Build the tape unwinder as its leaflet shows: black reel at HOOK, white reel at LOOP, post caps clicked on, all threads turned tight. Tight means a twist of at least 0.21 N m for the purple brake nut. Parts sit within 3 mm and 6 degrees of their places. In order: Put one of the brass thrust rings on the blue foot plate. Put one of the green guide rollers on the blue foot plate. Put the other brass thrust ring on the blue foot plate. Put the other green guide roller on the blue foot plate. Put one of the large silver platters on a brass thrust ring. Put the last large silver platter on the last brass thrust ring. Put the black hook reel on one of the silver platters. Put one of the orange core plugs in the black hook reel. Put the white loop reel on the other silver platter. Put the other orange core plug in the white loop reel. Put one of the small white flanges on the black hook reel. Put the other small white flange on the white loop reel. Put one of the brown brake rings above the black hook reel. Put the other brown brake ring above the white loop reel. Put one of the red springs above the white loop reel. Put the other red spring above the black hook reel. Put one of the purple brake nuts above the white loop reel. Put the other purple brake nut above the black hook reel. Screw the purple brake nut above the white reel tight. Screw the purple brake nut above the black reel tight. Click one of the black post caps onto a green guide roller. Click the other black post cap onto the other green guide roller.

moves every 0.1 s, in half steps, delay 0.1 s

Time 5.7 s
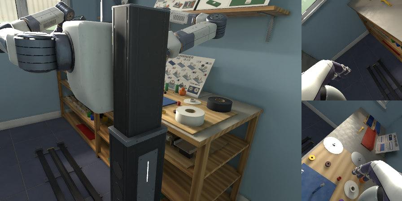C519 R497520565500600500435500576096t515488623i521606624m504606625r487607622l472604602e578486497 L376528531500600500565500424096t515512623i521394624m504394625r487393622l472396602e357510443

hold
R500496500 L500496500
R500488500e500488500 L500488500e500488500
R500476500e500474500 L500474500e500474500
R500462500e500460500 L500462500e500460500
R500450500e500454500 L500452500e500454500
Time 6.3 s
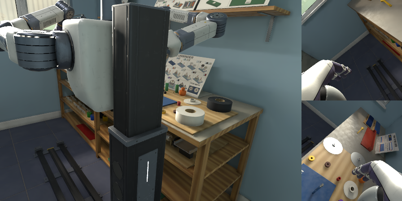C519 R497518565500600500435500576096t515488623i521606624m504606625r487607622l472604602e577484497 L376526531500600500565500424096t515512623i521394624m504394625r487393622l472396602e358508443

R500440500e499452502 L500442500e502446501
R500446500e499454502 L500444500e502450501
R500452500e500454500 L500450500e500452500
R500458500e500454500 L500456500e500456500
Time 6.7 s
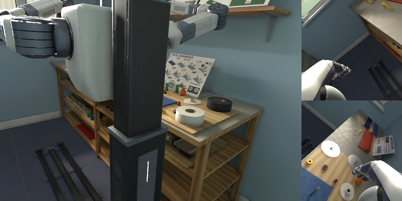C519 R497506565500600500435500576096t515488623i521606624m504606625r487607622l472604602e577473497 L376514531500600500565500424096t515512623i521394624m504394625r487393622l472396602e358496443

R500456500e500454500 L500456500e500454500
R500454500e500454500 L500454500e500454500
R500454500e500454500 L500454500e500454500
R500454500e500454500 L500454500e500454500
